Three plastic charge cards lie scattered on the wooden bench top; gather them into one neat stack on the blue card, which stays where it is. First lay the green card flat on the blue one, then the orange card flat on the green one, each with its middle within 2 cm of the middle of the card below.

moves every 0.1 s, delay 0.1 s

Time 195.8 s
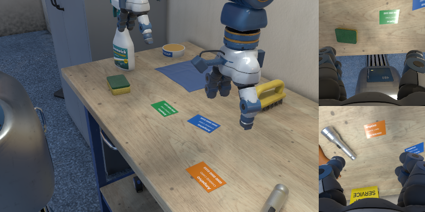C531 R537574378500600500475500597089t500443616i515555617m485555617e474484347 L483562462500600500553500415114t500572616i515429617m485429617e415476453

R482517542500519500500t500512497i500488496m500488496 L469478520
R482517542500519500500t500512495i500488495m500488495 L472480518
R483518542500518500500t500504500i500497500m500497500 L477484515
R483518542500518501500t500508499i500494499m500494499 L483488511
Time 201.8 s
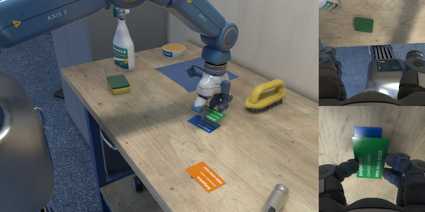C531 R538611430499600499572502569040t500467608i515530609m485530610e485517391 L466550474500600500553500415114t500572616i515429617m485429617e396468457

R499500500
R497503501
R495507501500499500500
R494513501
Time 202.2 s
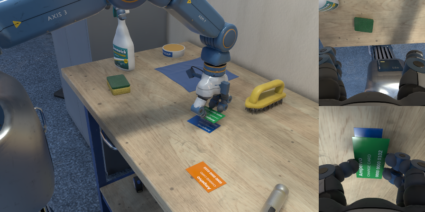C531 R538612430499600499572502569040t500467608i515530609m485530610e485517391 L466550474500600500553500415114t500572616i515429617m485429617e396468457

R494517501500499500500
R496516500500499501500
R498512500
R499508500
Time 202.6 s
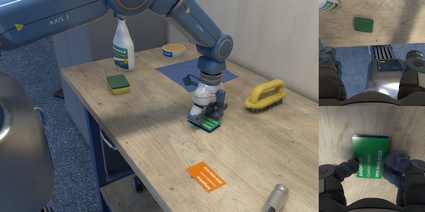C531 R536618430498600499571503570040t500467608i515530609m485530610e486520392 L466550474500600500553500415114t500572616i515429617m485429617e396468457

R499505500
hold
hold
R500499500t500503499m500498499
R500497500t500501500i500499500m500499500
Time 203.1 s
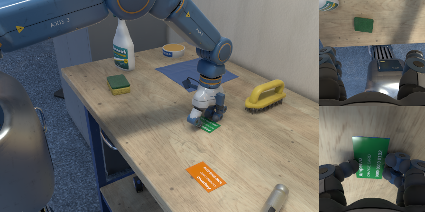C531 R535620430498600499571503570040t500467608i515530610m485530610e486522392 L466550474500600500553500415114t500572616i515429617m485429617e396468457

R499491499t500499500i500501500m500501500
R499484497t500498500i500502500m500502500
R499478490500501500500t500497500i500503500m500503500
R498475482500502500500t500493503i500507502m500507502
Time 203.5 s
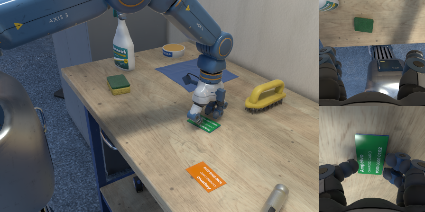C531 R535615430498600499571502570042t500467608i515531610m485531610e485519391 L466550474500600500553500415114t500572616i515429617m485429617e396468457

R496478469500503500500i500507502m500507502
R495483459500504500500t500496502
R495490453500505500500i500503501m500503501
R495495452499505500500
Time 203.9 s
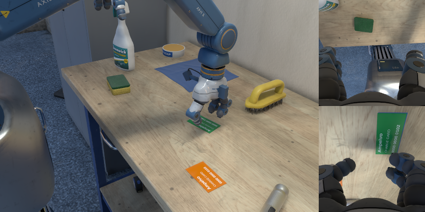C531 R534607415498600499575502566054t500461610i515537611m485537611e484506383 L466550474500600500553500415114t500572616i515429617m485429617e396468457

R495498451499504500500
R495500452500504500500
R495500451500504500500
R495501452500505500500
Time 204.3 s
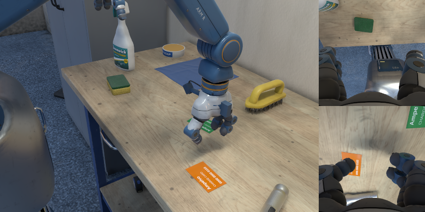C531 R532606394498600499579502561054t500461610i515538612m485538612e484498371 L466550474500600500553500415114t500572616i515429617m485429617e396468457

R495506459500505500500
R496511469499504501500
R499513481499503500500
R499514491500503500500
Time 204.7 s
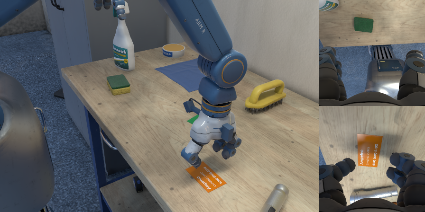C531 R530610378498600498583502556054t500461610i515538612m485538612e484496361 L466550474500600500553500415114t500572616i515429617m485429617e396468457

R499509497
hold
hold
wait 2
R500506501
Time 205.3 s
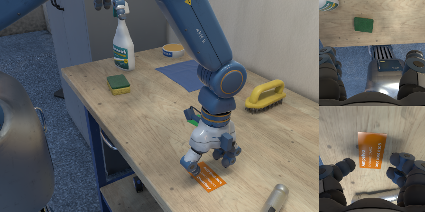C531 R530613376498600499584502554054t500461610i515538612m485538612e485498361 L466550474500600500553500415114t500572616i515429617m485429617e396468457

R499512501
R499514501
R500513500
R500511500
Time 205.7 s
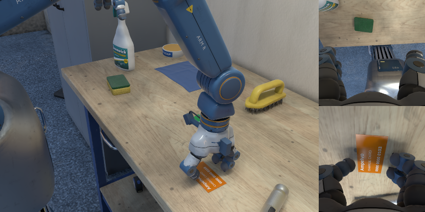C531 R530617377498600499584502554054t500461610i515538612m485538612e487501362 L466550474500600500553500415114t500572616i515429617m485429617e396468457

R500508500
R499505500
hold
hold
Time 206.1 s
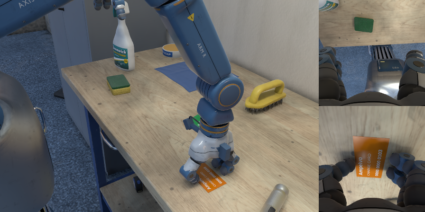C531 R530620377499600499584502554054t500461610i515538611m485538611e488503362 L466550474500600500553500415114t500572616i515429617m485429617e396468457

Rt500503498i500497498m500497498
R499504500t500509498i500492498m500492498
Rt500513498i500488498m500488498
Rt500502500i500499500m500499500
R501502500t500504499i500497499m500497499
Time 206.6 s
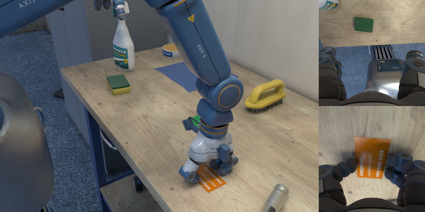C531 R530620376498600498584503554044t500466608i515532610m485532610e488503362 L466550474500600500553500415114t500572616i515429617m485429617e396468457

Rt500503499i500497499m500498499
Rt500504499m500496499
Rm500497499
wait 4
R500498500
R500494500
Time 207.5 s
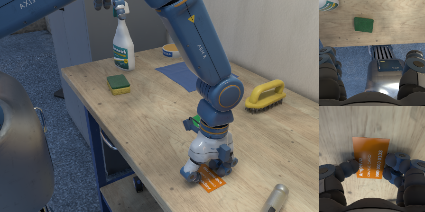C531 R530620377498600499584503554040t500468608i515530610m485531610e488503362 L466550474500600500553500415114t500572616i515429617m485429617e396468457

R500487501
R500482504
R501477512500499500500
R503475522500498500500
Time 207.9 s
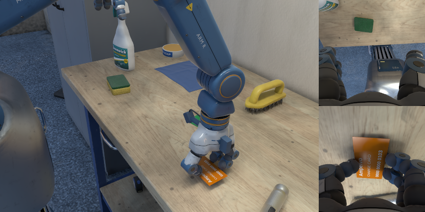C531 R530614378498600499584502554040t500468608i515530610m485530610e486500362 L466550474500600500553500415114t500572616i515429617m485429617e396468457

R506479537500496500500
R507486548500495500500
R507494553500495500500
R508498554500495500500
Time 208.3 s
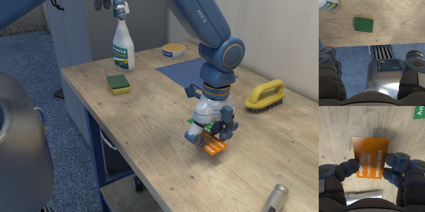C531 R533606395498600499580502559040t500468608i515530610m485530610e484498369 L466550474500600500553500415114t500572616i515429617m485429617e396468457

R508499554500495500500
R507500553500495500500
R506501546500494500500
R505502538501495500500
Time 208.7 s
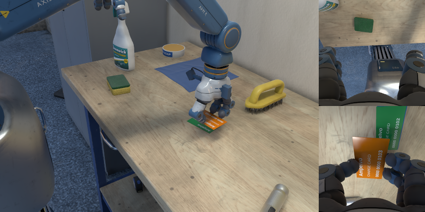C531 R536606416498600498576503565040t500468608i515530610m485530610e485506382 L466550474500600500553500415114t500572616i515429617m485429617e396468457

R504506526501496499500
R502510514500496499500
R501508505
R500503501
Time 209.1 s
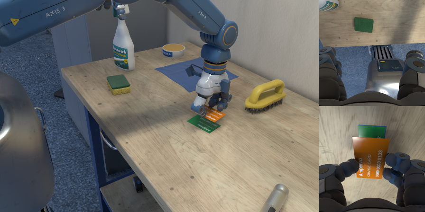C531 R537609428498600498572502570040t500468608i515530610m485530610e485515390 L466550474500600500553500415114t500572616i515429617m485429617e396468457

hold
hold
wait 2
R498504501
R497508502
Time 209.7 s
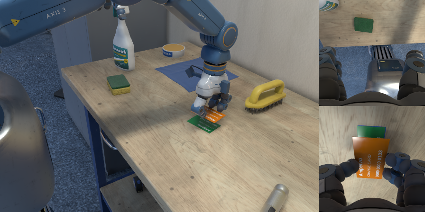C531 R537610429499600498571502570040t500468608i515530610m485530610e485515390 L466550474500600500553500415114t500572616i515429617m485429617e396468457

R496514502
R496518502
R497516501
R498512501
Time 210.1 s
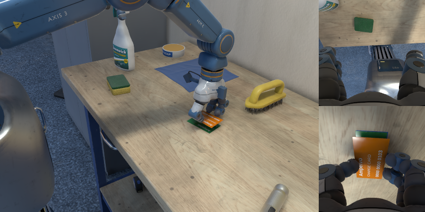C531 R536616430499600498571502570040t500468608i515530610m485530610e485519391 L466550474500600500553500415114t500572616i515429617m485429617e396468457

R499508500
R500505500
R500502500
hold
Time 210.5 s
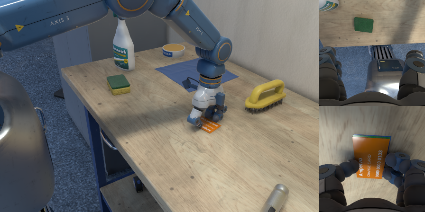C531 R536620430499600498571502570039t500468608i515530610m485530609e486521392 L466550474500600500553500415114t500572616i515429617m485429617e396468457

Rt500503499i500497499
Rm500499500
Rt500502499i500498499
Rt500501500i500499500
R500499500t500499500i500501500m500501500
Rt500498500m500502500
Rt500497500i500503500m500503500
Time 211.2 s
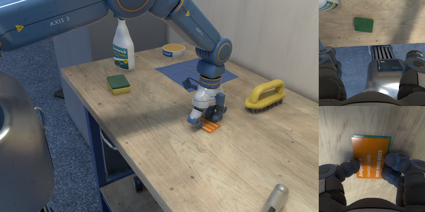C531 R536620430499600498571502570037t500469608i515530610m485528609e486521392 L466550474500600500553500415114t500572616i515429617m485429617e396468457

Rt500497500i500503500m500504500
Rt500492503i500508503m500510504
Rt500492503i500508503m500510504
Rt500493503
